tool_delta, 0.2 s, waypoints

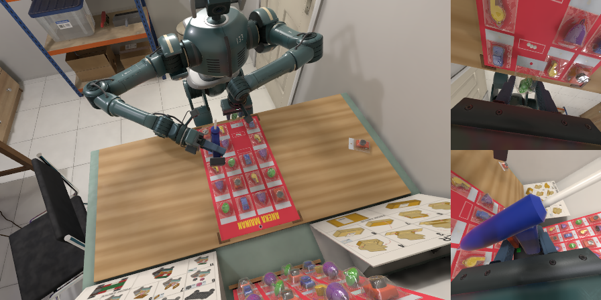R -45 662 390, 90 29 -32, 15 -91 -39, 43. L 3 743 611, -8 96 25, -97 -1 -25, 43. Base. Camera 1661, -4 86 51, 100 5 0

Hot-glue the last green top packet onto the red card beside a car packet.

R500500500500500500497 L508498500500500500498 B500500500
